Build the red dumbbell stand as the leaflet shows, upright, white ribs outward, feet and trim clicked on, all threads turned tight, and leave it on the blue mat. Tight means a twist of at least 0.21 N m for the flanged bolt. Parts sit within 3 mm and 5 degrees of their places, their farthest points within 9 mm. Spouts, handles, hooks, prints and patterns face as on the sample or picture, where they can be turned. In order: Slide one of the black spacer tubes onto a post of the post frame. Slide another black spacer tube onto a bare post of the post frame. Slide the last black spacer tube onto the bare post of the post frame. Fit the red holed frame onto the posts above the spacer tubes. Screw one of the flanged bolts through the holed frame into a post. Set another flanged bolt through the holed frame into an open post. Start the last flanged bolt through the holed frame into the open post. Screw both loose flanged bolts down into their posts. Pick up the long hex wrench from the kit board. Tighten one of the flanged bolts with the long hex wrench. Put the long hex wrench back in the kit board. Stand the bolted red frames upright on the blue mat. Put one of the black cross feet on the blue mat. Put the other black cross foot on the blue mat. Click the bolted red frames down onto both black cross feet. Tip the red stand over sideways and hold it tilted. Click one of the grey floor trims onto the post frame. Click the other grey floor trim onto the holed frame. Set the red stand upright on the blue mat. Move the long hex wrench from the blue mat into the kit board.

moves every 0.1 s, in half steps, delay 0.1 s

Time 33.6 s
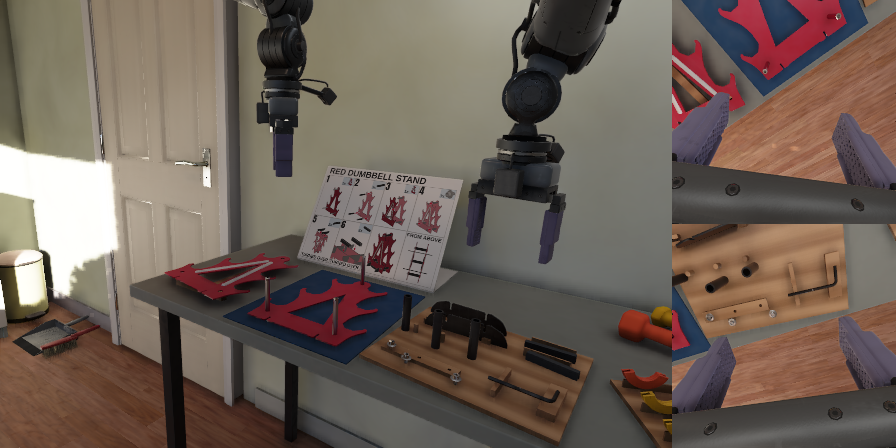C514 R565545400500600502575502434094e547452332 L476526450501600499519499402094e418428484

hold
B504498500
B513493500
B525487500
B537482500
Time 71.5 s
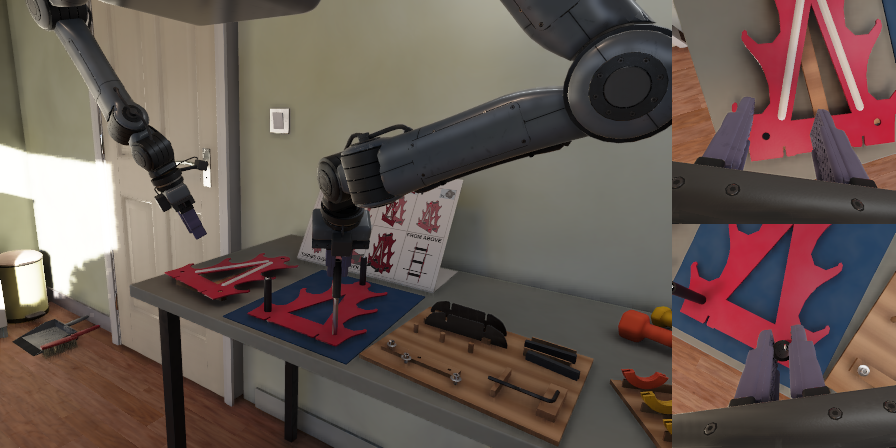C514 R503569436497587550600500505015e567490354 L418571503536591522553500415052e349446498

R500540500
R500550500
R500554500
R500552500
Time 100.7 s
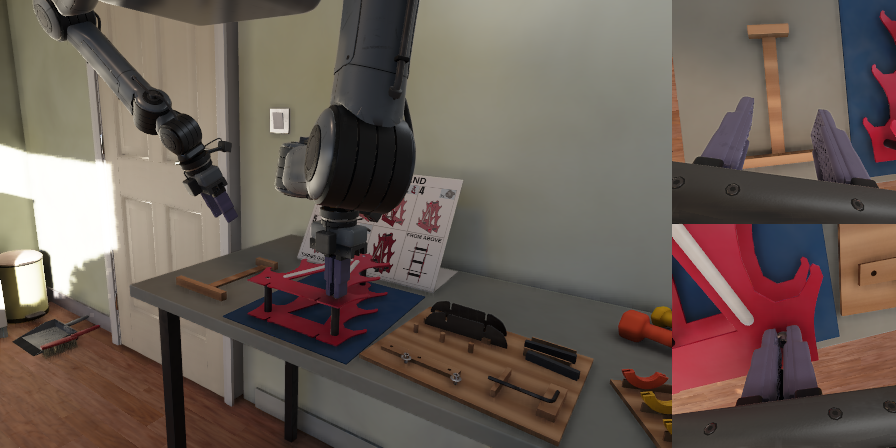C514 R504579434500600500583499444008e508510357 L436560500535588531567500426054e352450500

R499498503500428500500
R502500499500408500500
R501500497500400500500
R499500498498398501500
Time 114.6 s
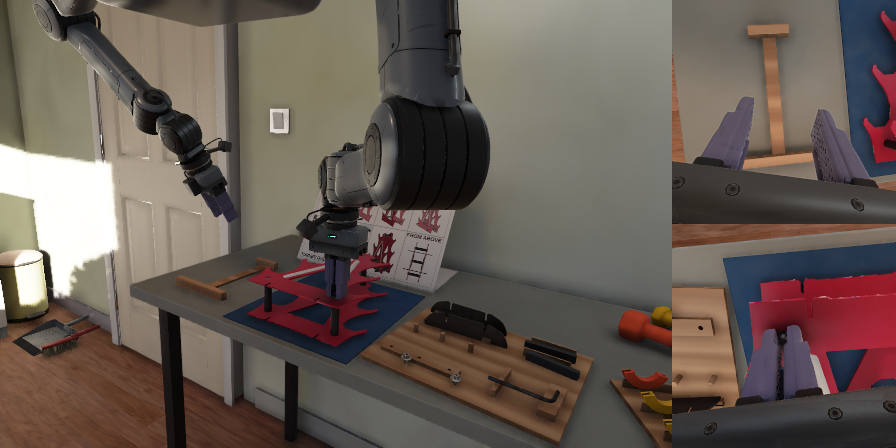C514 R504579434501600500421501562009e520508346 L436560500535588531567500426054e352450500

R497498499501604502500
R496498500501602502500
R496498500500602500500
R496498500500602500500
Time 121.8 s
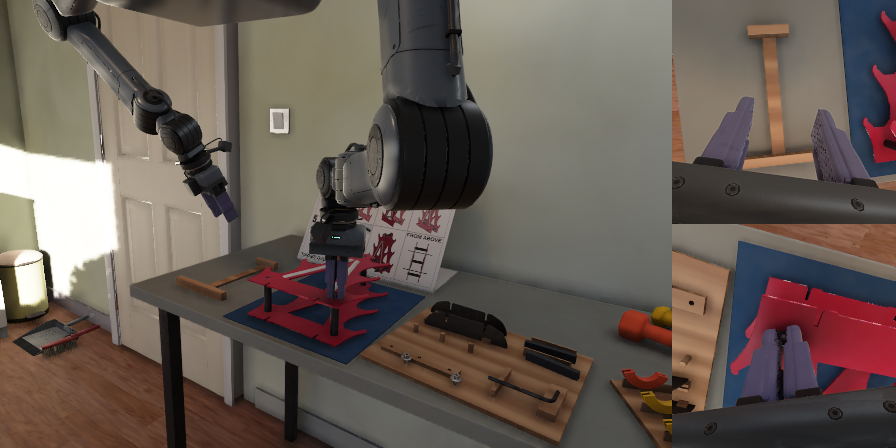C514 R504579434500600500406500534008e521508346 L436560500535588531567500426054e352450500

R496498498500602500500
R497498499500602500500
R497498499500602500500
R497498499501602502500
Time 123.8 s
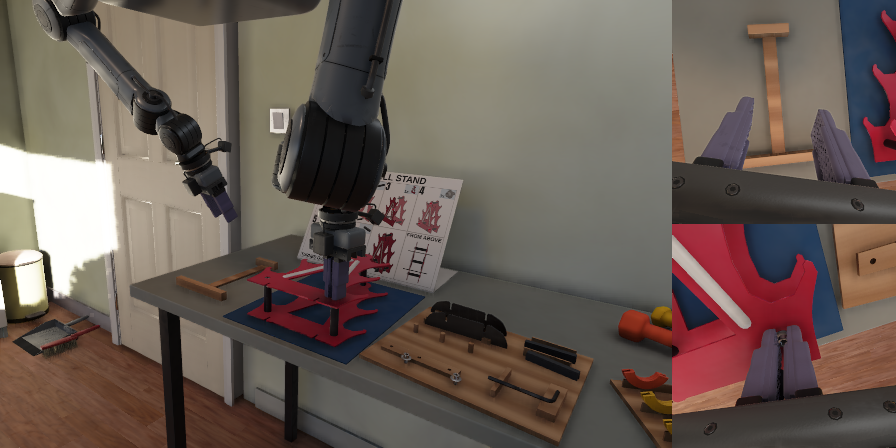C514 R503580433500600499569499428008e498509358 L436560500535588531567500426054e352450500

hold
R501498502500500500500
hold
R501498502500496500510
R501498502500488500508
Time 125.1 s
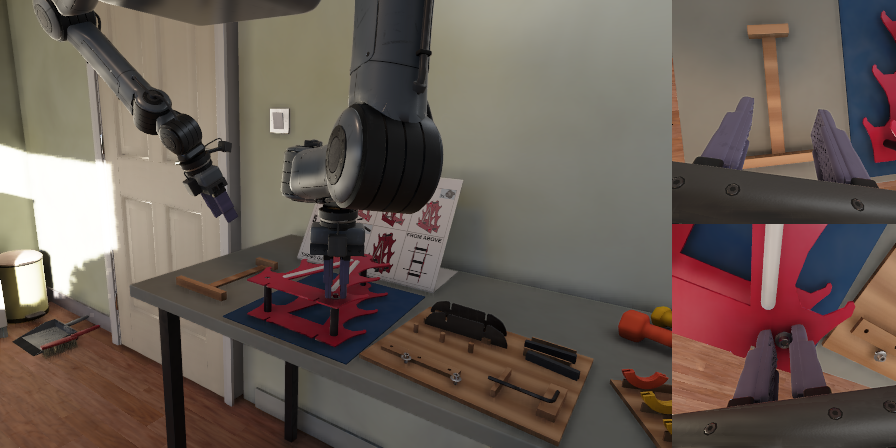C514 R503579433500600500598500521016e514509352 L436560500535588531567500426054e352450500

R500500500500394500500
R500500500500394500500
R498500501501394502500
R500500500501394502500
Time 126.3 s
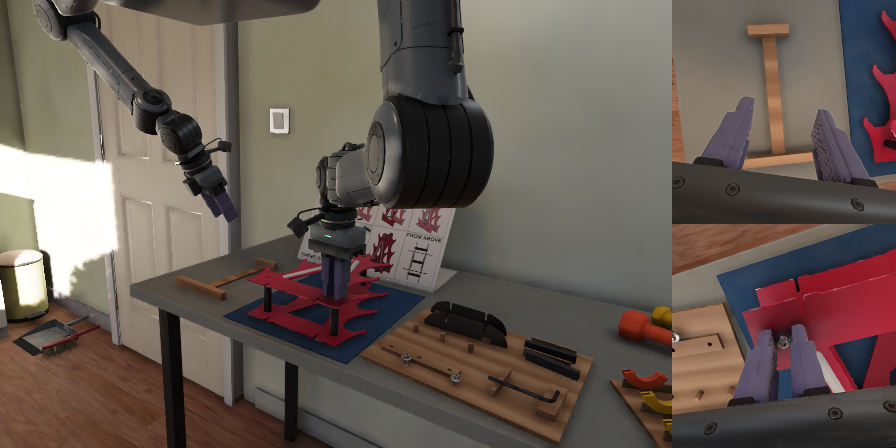C514 R503579433501600500411501545016e521507346 L436560500535588531567500426054e352450500

R497500499500394500500
R500500500500394500500
R501500502500394500500
R500500500498394501500
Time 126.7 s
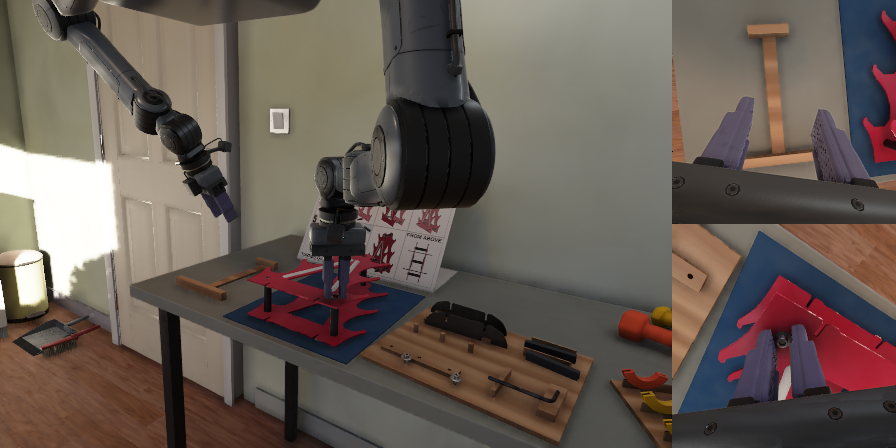C514 R503579433500600501406500466016e523508349 L436560500535588531567500426054e352450500

R500500500497394499500
R498500501500394500500e514510531
R500500500500394500500
R502500499500394500500
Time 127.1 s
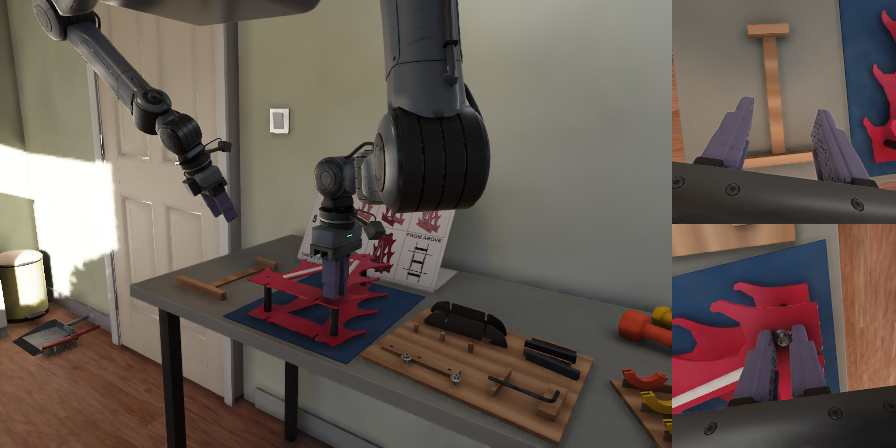C514 R503579434500600500461500408016e525510355 L436560500535588531567500426054e352450500

R499502498498410501500
R501502497498438501500e508502514
R497502499500466500500
hold
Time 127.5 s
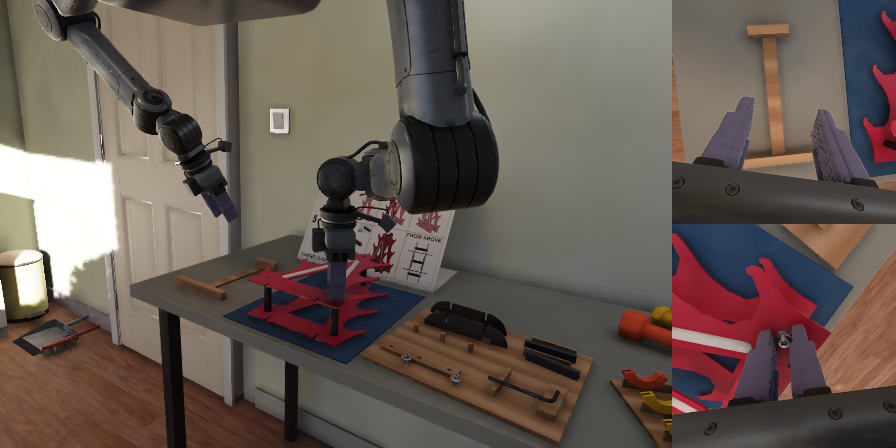C514 R503579433500600500519500402016e529510359 L436559500535588531567500426054e352450500

R500500500
hold
hold
R500500500500508500484
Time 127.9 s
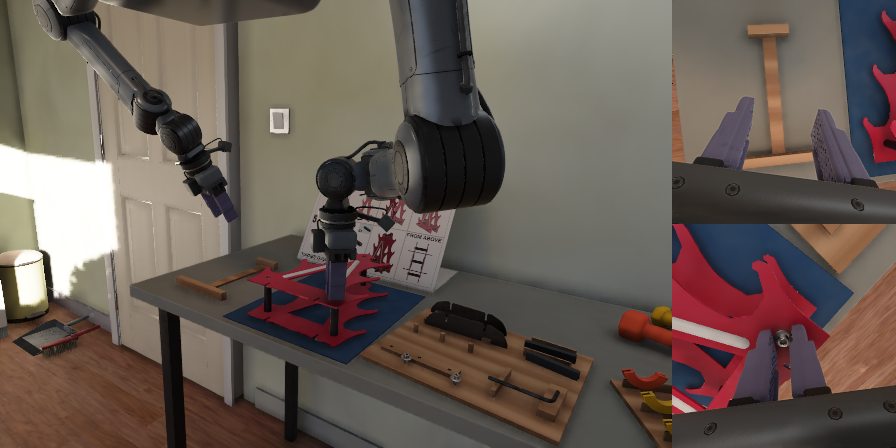C514 R503579433500600500521500402016e529510359 L436560500535588531567500426054e352450500

R500500500500518500500
R500500500500532500500
R500500500500550500500
R498500501500576500500
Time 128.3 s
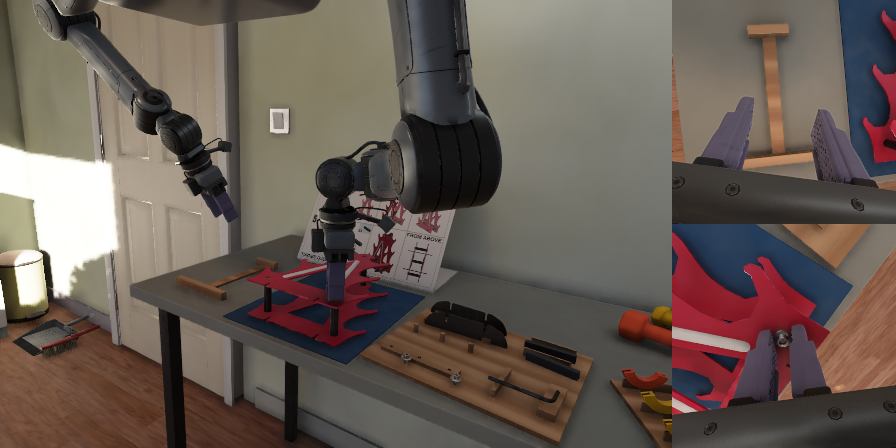C514 R503579433500600500502500400009e527510357 L436560500535588531567500426054e352450500

R499500498500596500500
R499500498500604500500
R499500498500606500500
R499500498500608500500
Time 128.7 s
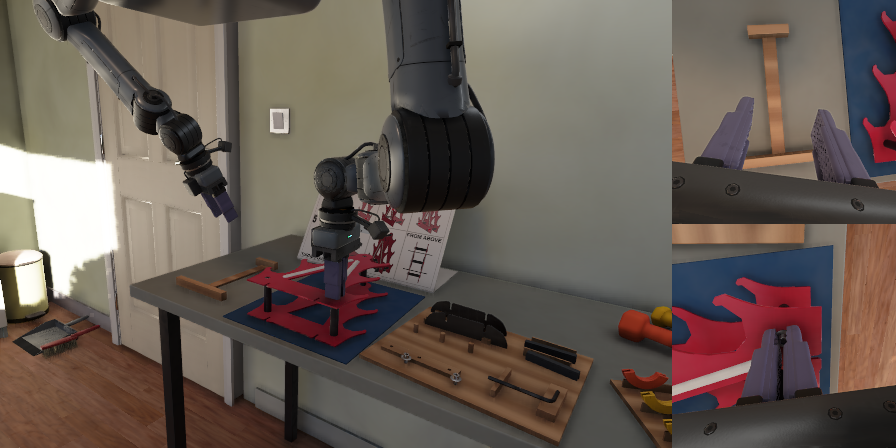C514 R503580433500600500436500423008e523509351 L436560500535588531567500426054e352450500

R499500498500608500500
R498500497500606500500
R498500497501606502500
R498500497501608502500
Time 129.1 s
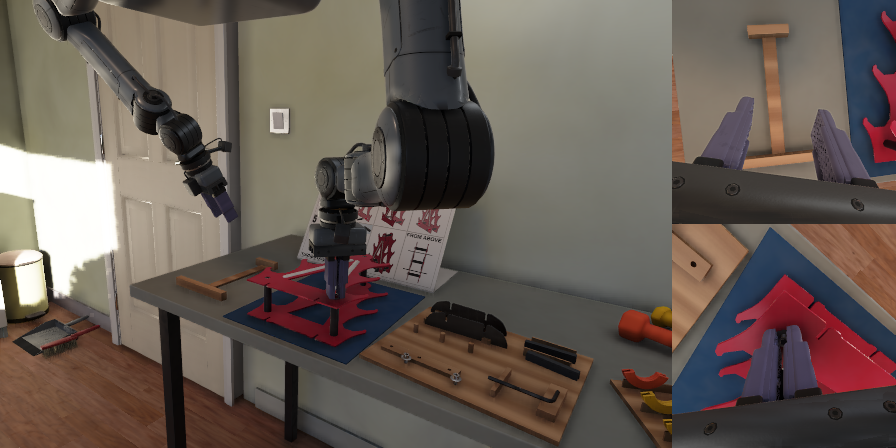C514 R503580434501600500400501494008e522507347 L436560500535588531567500426054e352450500

R496500498500608500500
R496500498498606501500
R496500498499606503500
R496500498501608502500
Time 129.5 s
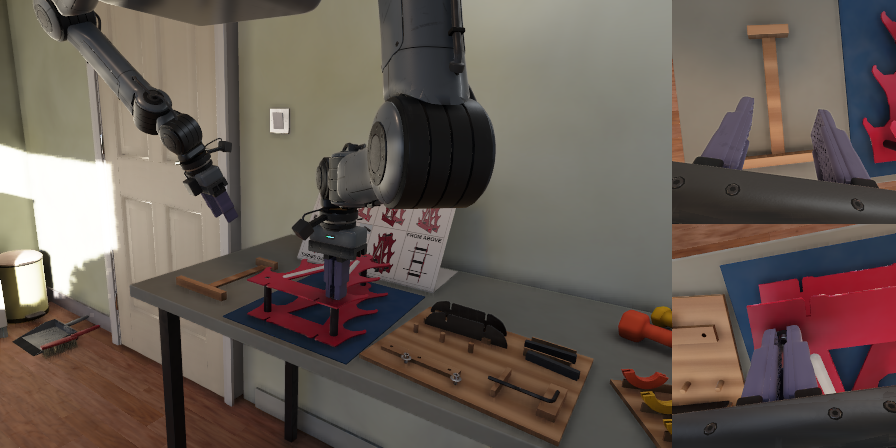C514 R504580433501600500427501568008e520507346 L436560500535588531567500426054e352450500

R495500499500610500500
R497500499500610500500
R498500501500608500500
R498500501500608500500
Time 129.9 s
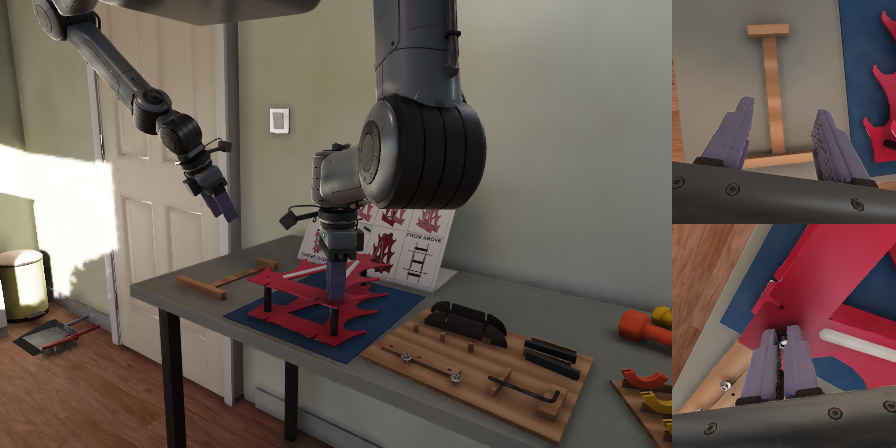C514 R503580433501600500500500600009e519508348 L436560500535588531567500426054e352450500

R500500500500606500500
R498500501502606499500
R500500500502608499500
R499500498500608500500e479506515
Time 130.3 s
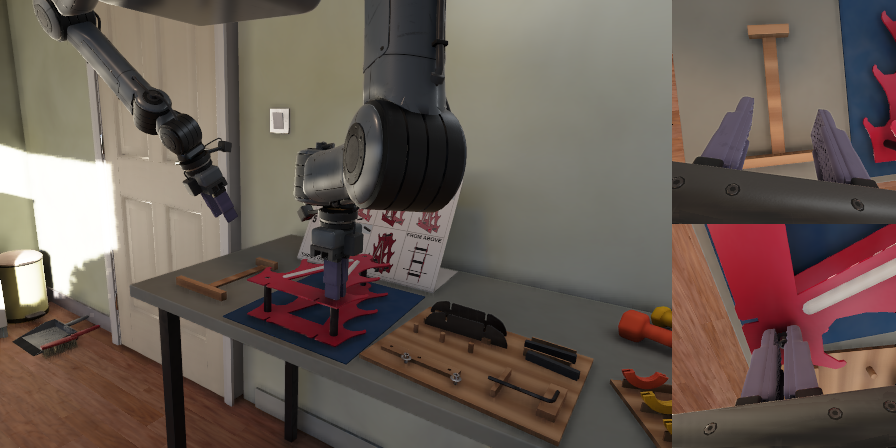C514 R503580433501600500572500569009e514509351 L436560500535588531567500426054e352450500

R499500498500608500500
R499500498500606500500
R497500499500600500500e473504521
R498500501498576501500e486502511
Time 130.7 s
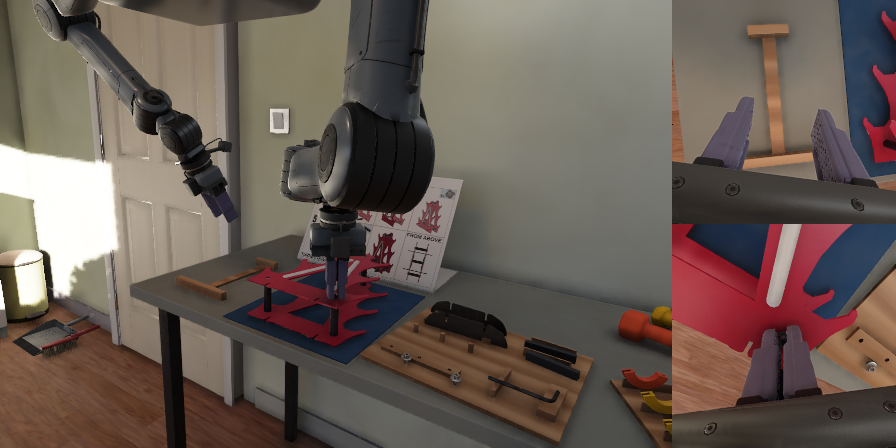C514 R503579433500600500600500495008e508510355 L436560500535588531567500426054e352450500

R498502501500548500500
R498502501500524500500
hold
hold
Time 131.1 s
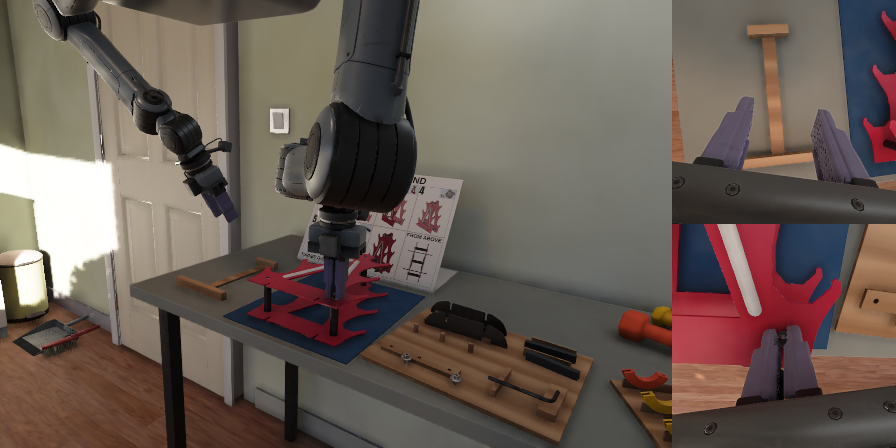C514 R503579433500600500593500464008e507510356 L436560500535588531567500426054e352450500

R498502501500500500512
hold
hold
hold
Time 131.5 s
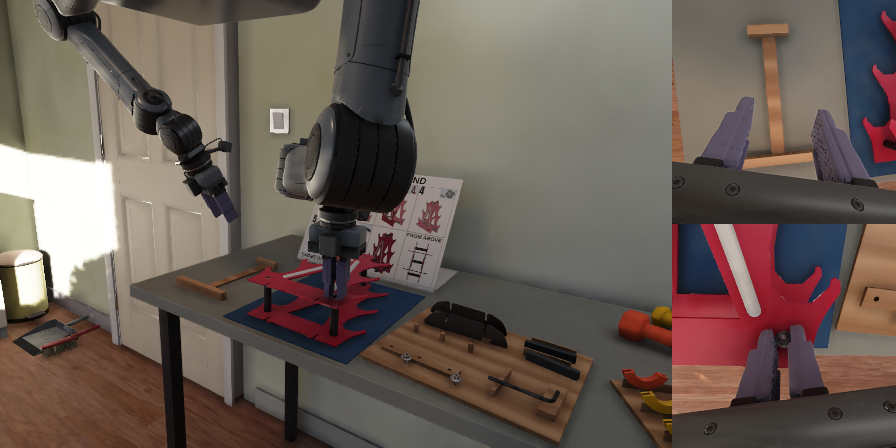C514 R503580433500600500593500463020e506510356 L436560500535588531567500426054e352450500

hold
hold
R502498499500496500500
R499496498500488500500
R500494500500472500500
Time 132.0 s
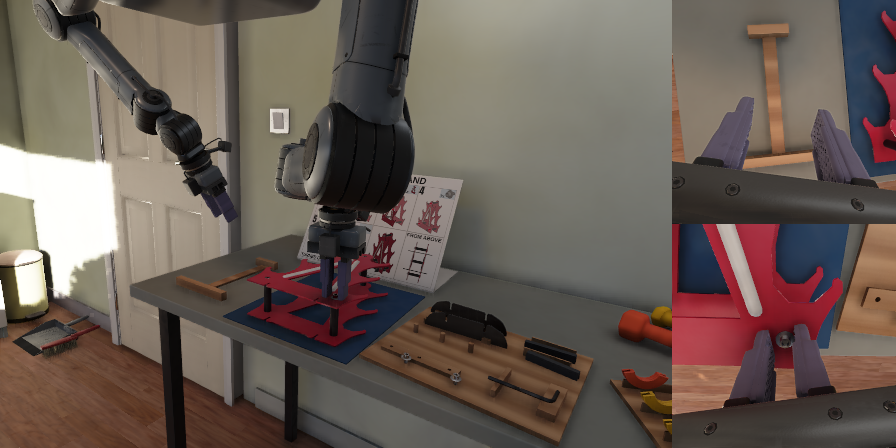C514 R503579433500600499594500466020e508510356 L436560500535588531567500426054e352450500

R501492502500454500500
R503490501500436500500
R500488500500422500500
R499484498500414500500
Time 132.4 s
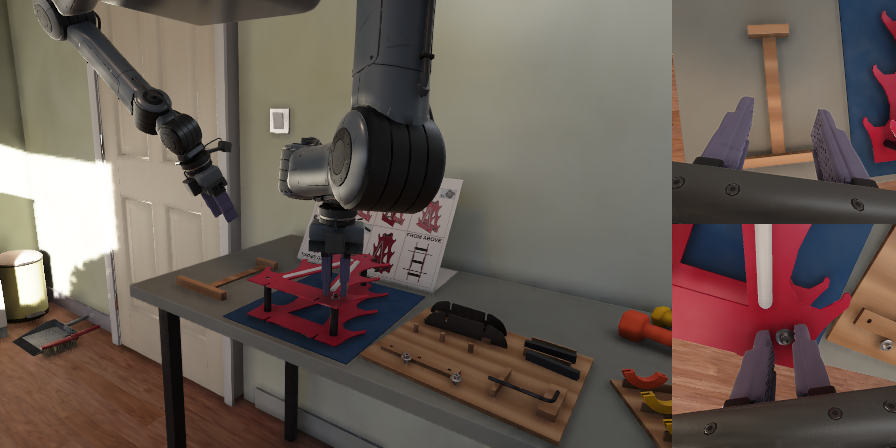C514 R503578433501600499600499505020e517510354 L436560500535588531567500426054e352450500

R500480500501414502500
R500478500499414503500
R500480500500412500500
R503482501500412500500
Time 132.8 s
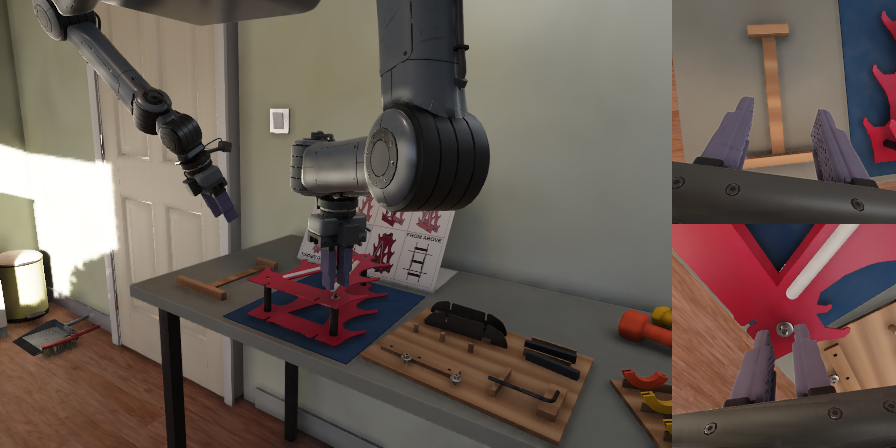C514 R503573433500600500575500566020e525508352 L436560500535588531567500426054e352450500

R503484498500414500500
R504490495500414500500
R508494493498414501500
R509498492499414503500
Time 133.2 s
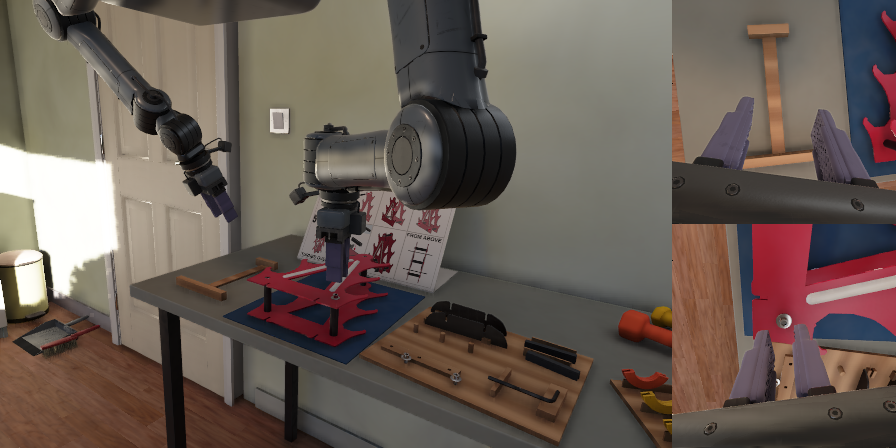C514 R504570432501600500517500599020e526507348 L436560500535588531567500426054e352450500

R513500490501412502500
R515504486500412500500
R520504486500412500500
R521506485500412500500
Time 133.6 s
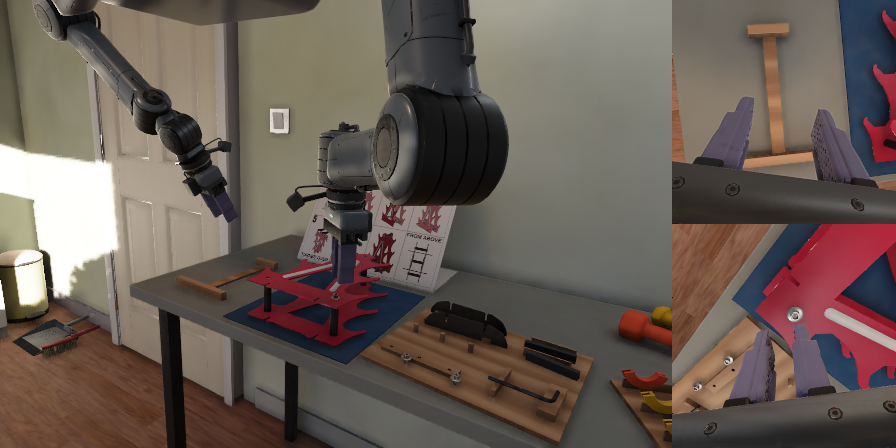C514 R507571430500600500452500588020e521505341 L436560500535588531567500426054e352450500

R522506482500414500500
R526506482500414500500
R527508479500412500500
R529508478500412500500
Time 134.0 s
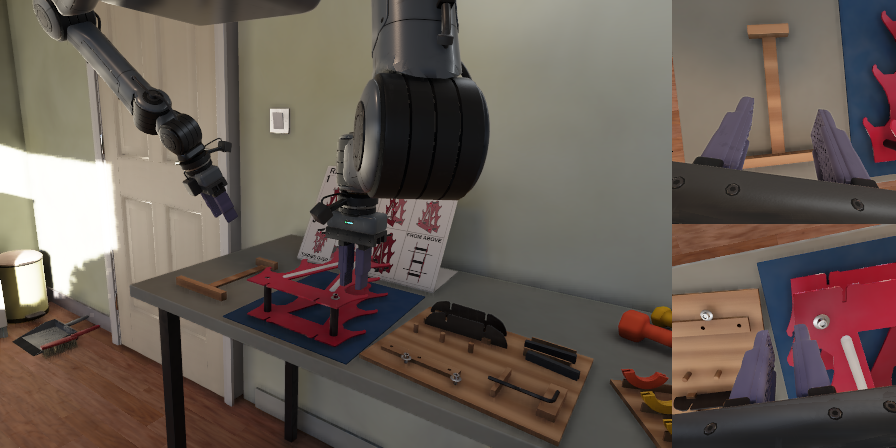C514 R513572426500600500408500538020e515503336 L436560500535588531567500426054e352450500

R529506478500412500500
R530506480500412500500
R529508478500412500500
R529508478500412500500
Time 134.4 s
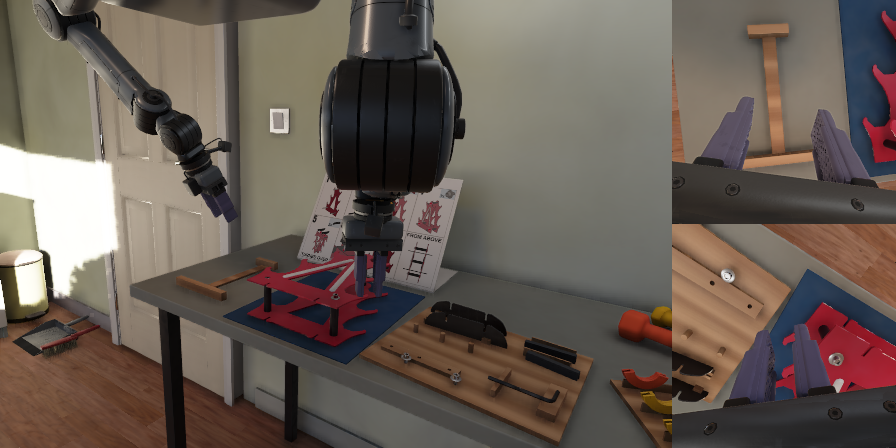C514 R519573421500600500404500472020e509501333 L436560500535588531567500426054e352450500

R529506478500412500500
R529506478500412500500
R529508478500414500500
R527508479500414500500e517508509
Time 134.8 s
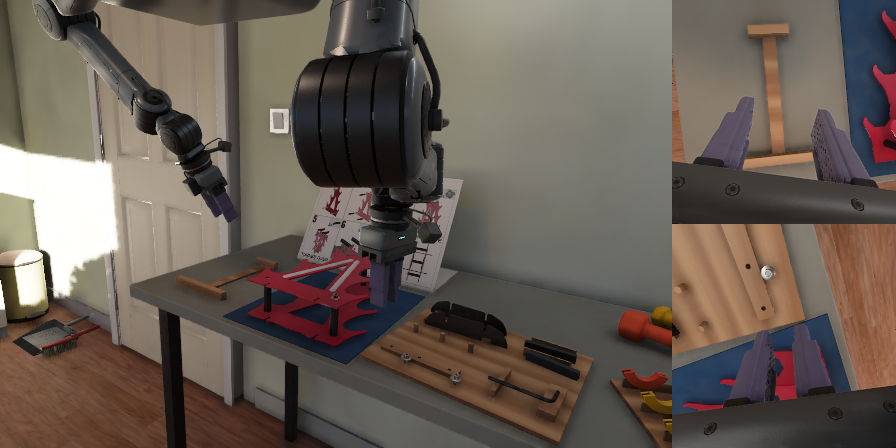C514 R525575416500600500443500418020e506501334 L436560500535588531567500426054e352450500

R525508480500412500500e535508507
R525510483500412500500e554504500
R520514486500412500500e577496496
R514518489500412500500e598488492
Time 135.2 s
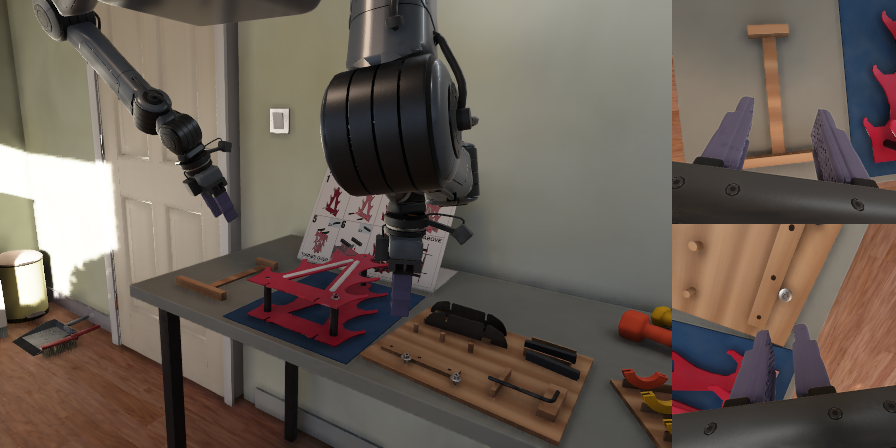C514 R531577412500600500507500400020e519502333 L436560500535588531567500426054e352450500

R513520490500414500500
R509522492500414500500
R506522494500414500500e592474510
R502520496500414500500e575478516
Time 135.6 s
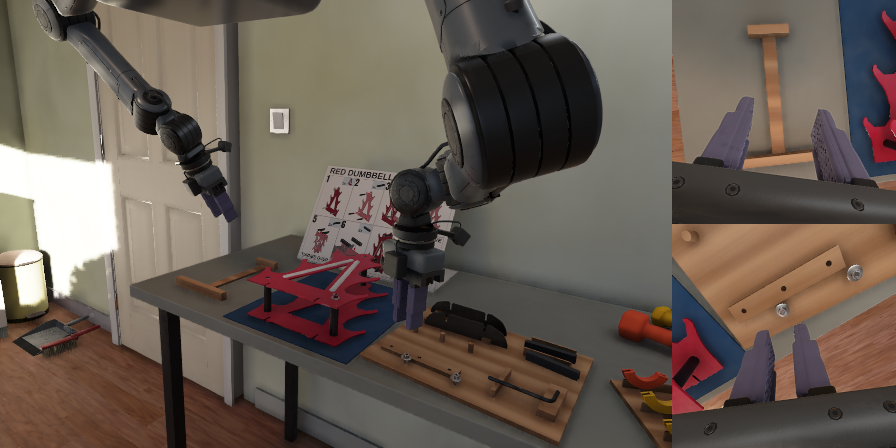C514 R533582410501600500568499427020e542496334 L436560500535588531567500426054e352450500

R499518498501412502500e565480519
R502514499501422502500e554482519
R502510499500440500500
R498506501500464500500
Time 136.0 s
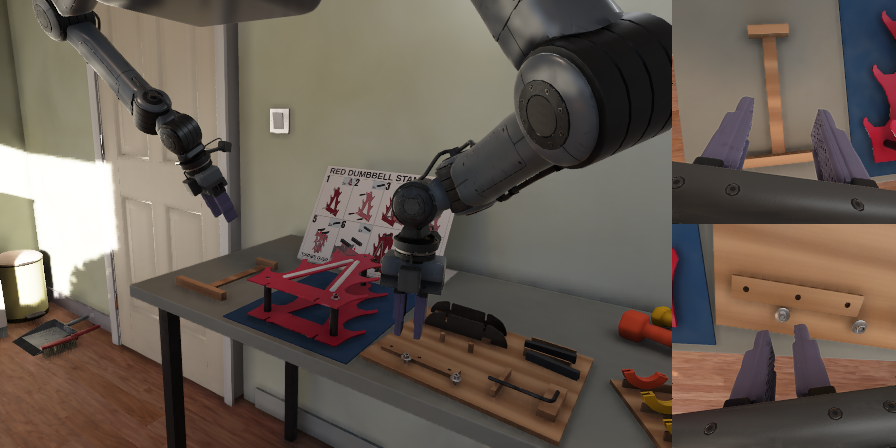C514 R534585410500600500598500479020e554493337 L436560500535588531567500426054e352450500

R498506501500484500500
hold
hold
hold
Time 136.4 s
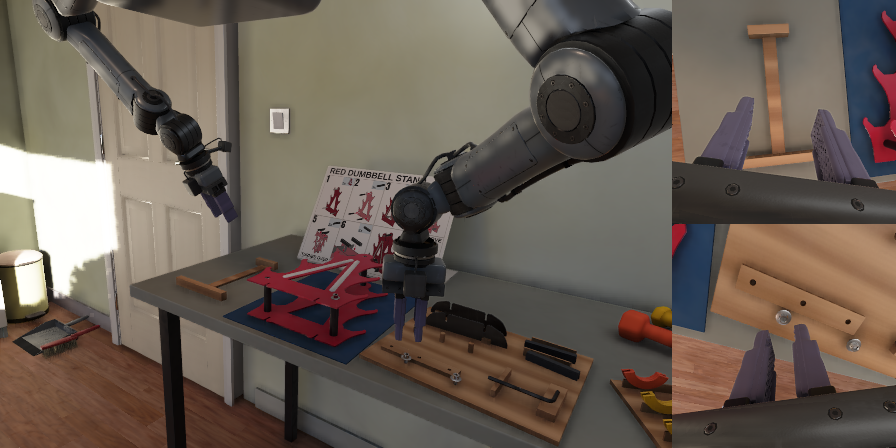C514 R534586410501600500600499491020e555492338 L436560500535588531567500426054e352450500

R500510500500502500504
R499520503
R500530504
R501536506501500502500
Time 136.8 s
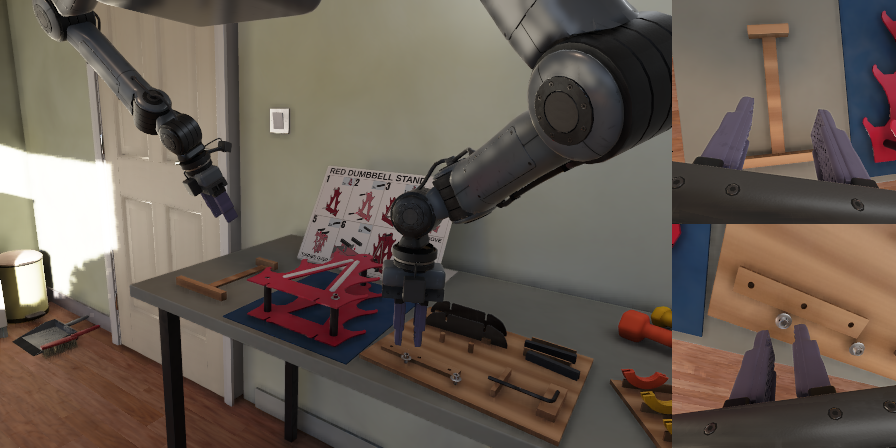C514 R534590410500600500599500490021e555493339 L436560500535588531567500426054e352450500

R501532506
R500524504500500500500
R501512502
hold
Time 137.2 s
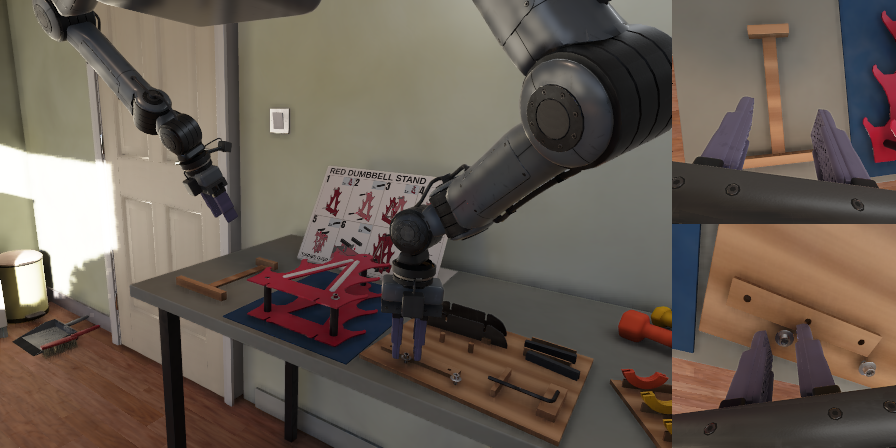C514 R534596411500600500599500490024e555494341 L436560500535588531567500426054e352450500

hold
R500500500
R500500500500500500476
hold
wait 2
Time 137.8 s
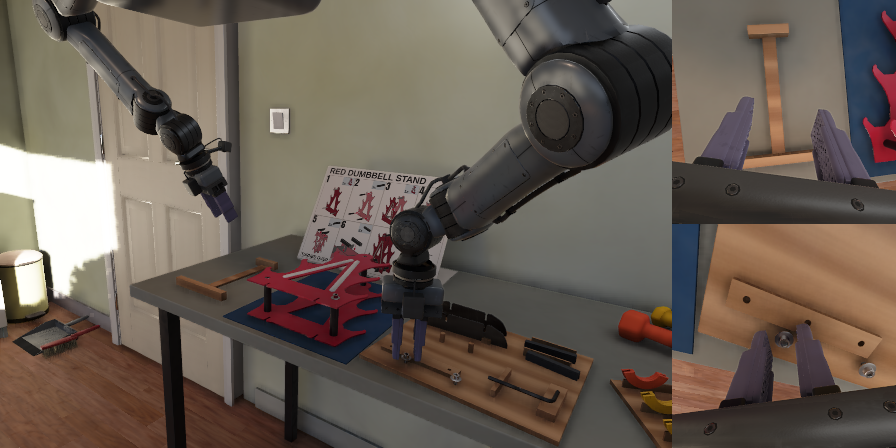C514 R534596411500600500599500490020e555494341 L436560500535588531567500426054e352450500

hold
hold
hold
R500490500
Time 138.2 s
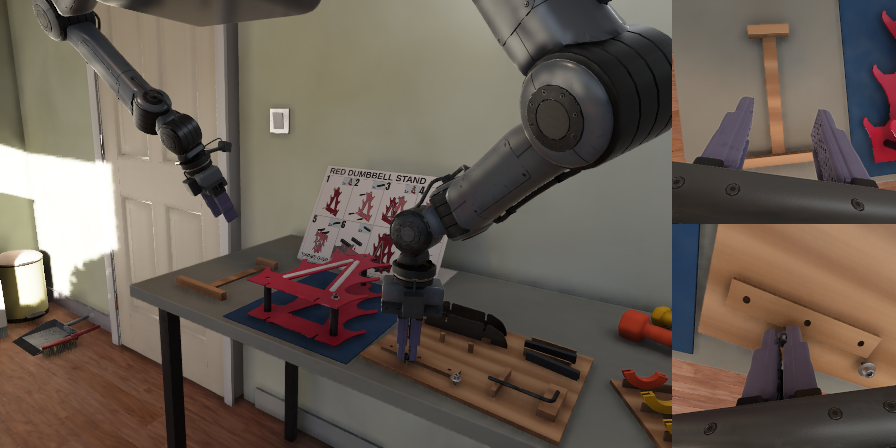C514 R534596411500600500599500490008e555494341 L436560500535588531567500426054e352450500

R500474500
R497450502500498500500e496494489
R493428504500496500500e492498491
R480420510498492501500
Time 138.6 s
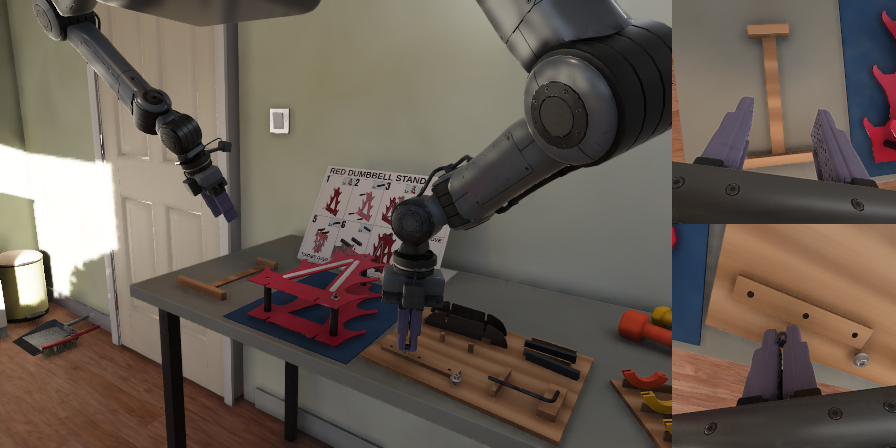C514 R533587412500600500600500491007e554493339 L436559500535588531567500426054e352450500

R467422520498486501500e491524536
R449446535500482500500e500532566
R434474545500482500500e511530592
R422492549498482501500e536518621
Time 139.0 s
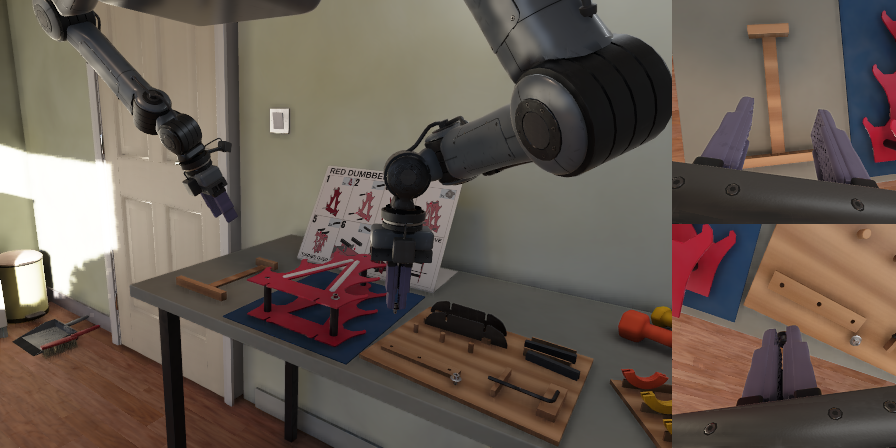C514 R525573417500600501600500502007e555499351 L436560500535588531567500426054e352450500

R424500548498482501500e546500638
R425504550500482500500e536492649
R416504551498482501500e512492656
R411504554498482501500e485492654
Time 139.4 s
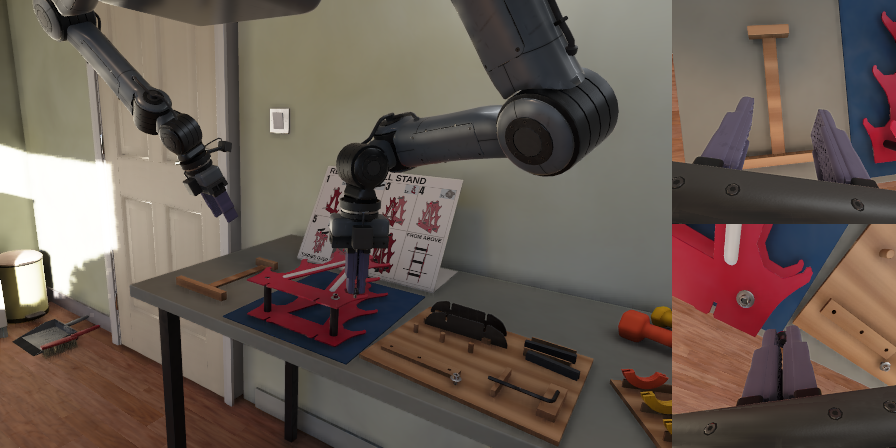C514 R507573428500600501599500515007e561498383 L436560500535588531567500426054e352450500

R409502557500480500500e461490640
R407502556500480500500e447486630
R407502556500480500500e438476626
R414502554500480500500e437470613
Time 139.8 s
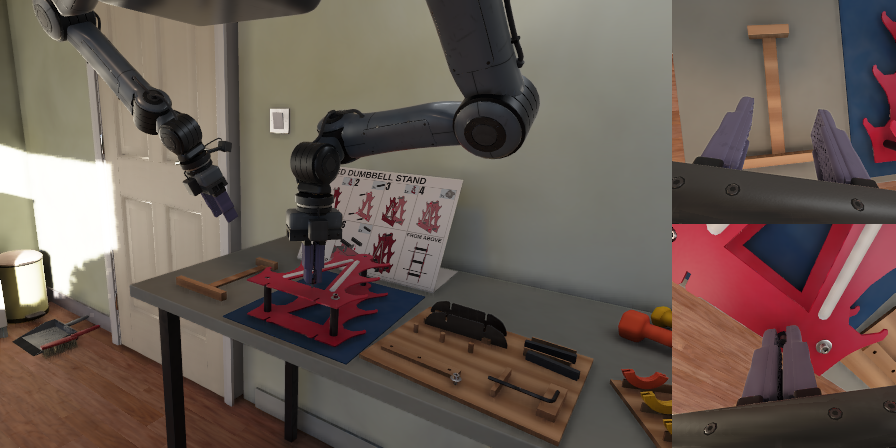C514 R487574441500600500595500530007e551495414 L436560500535588531567500426054e352450500

R424500548500482500500e440466594
R442500535498488501500e451472569
R462500523501492502500e467480543
R481500511e485488521
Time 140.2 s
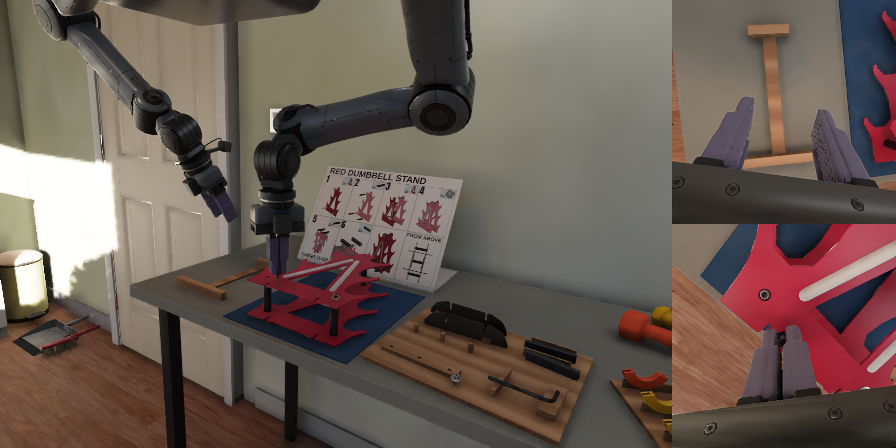C514 R472575450500600500591500541007e540489430 L436560500535589531567500426054e352450500

R493500504
hold
hold
hold
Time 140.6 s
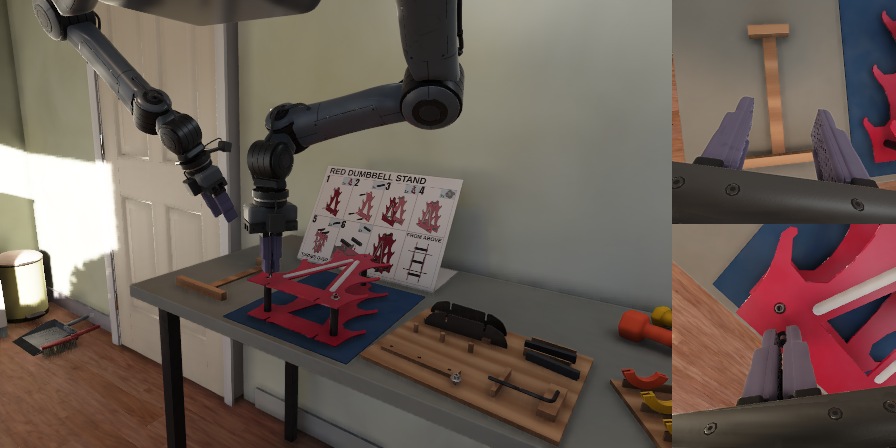C514 R470575451500600500591500542007e539488430 L436560500535588531567500426054e352450500

R496502509
R491504517e486488520
R488506523e483480529
R489510525e480486521
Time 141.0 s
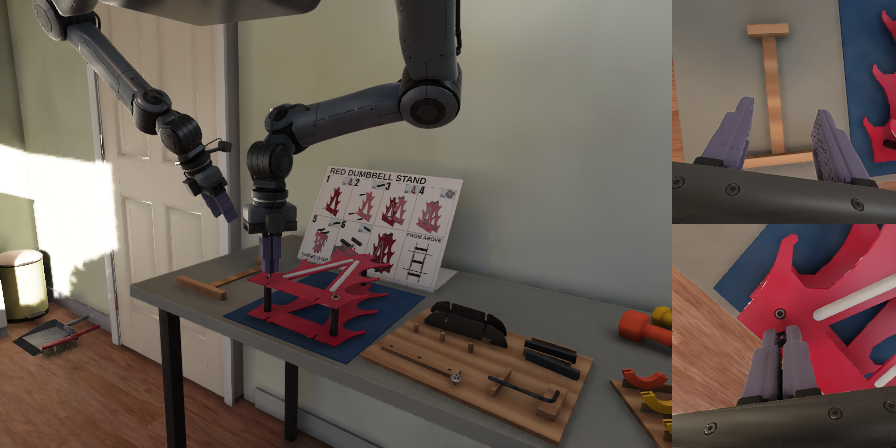C514 R469575454500600500591500542007e537486434 L436560500535589531567500426054e352450500

R493512516
R498512504
R499510498
R500508500500504500500
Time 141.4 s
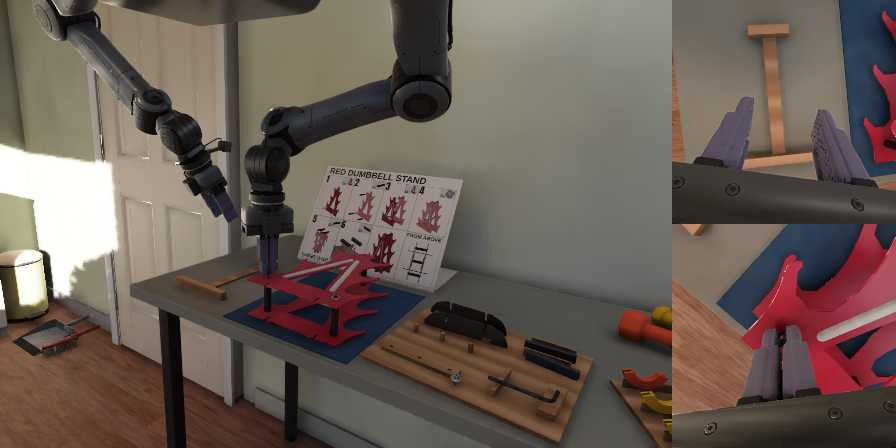C514 R468578456500600500591500542007e535486435 L436560500535588531567500426054e352450500

R500504500500514500500
R500504500500524500500
R500504500500536500500
R500504500500548500500
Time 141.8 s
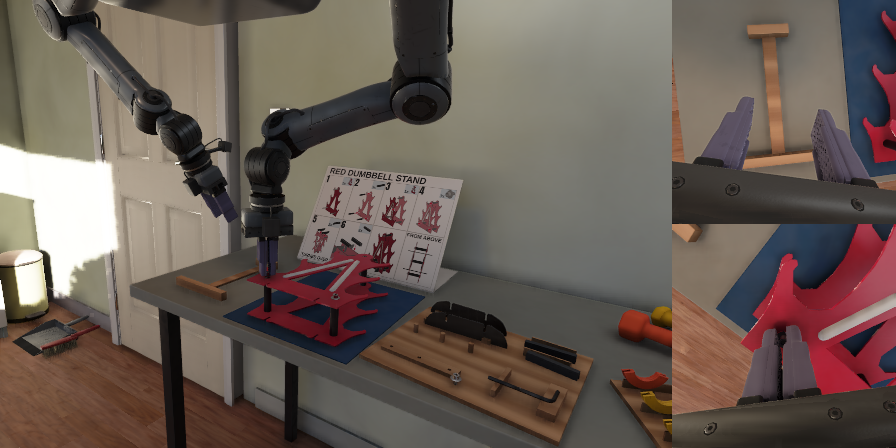C514 R468578456500600500596500529007e535487433 L436560500535588531567500426054e352450500

R500504500500548500500
R500504500500542500500
R500504500500530500500
R500504500500520500500
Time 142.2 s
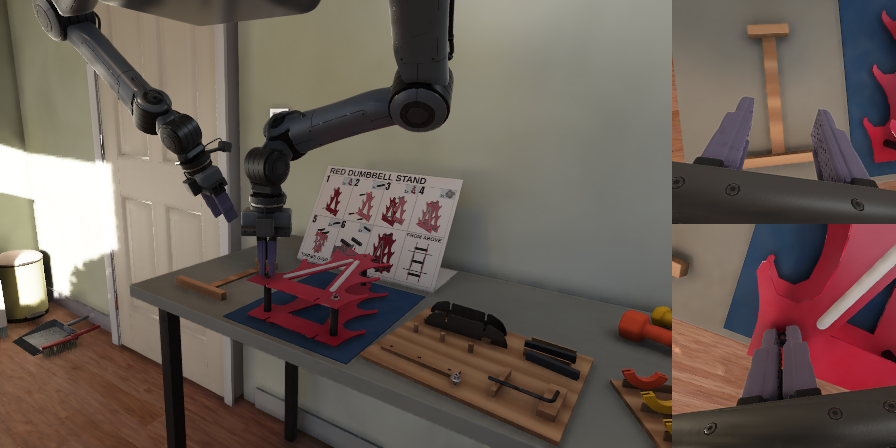C514 R468578456500600500600500497007e534490430 L436560500535588531567500426054e352450500

hold
hold
R500504500500502500517
hold
